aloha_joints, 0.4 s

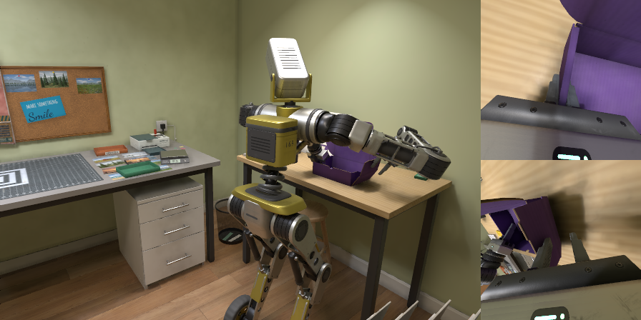R joints 50 60 -50 105 93 -76 45, 444 -209 97, 10 51 -86, -12 -85 -52, 36. L joints 83 34 -108 109 40 -63 85, 494 93 25, 56 -8 -82, -14 -99 0, 9. Torso joints 357. Base. Camera -928 -712 531, 67 68 -29, 71 -70 1
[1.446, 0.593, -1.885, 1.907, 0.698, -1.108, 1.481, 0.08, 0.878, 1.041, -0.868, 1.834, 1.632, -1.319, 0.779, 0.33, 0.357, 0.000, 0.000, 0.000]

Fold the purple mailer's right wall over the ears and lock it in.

[1.440, 0.592, -1.889, 1.907, 0.677, -1.108, 1.493, 0.04, 1.001, 0.870, -1.005, 1.995, 1.226, -1.435, 1.156, 0.83, 0.356, 0.000, 0.000, 0.000]
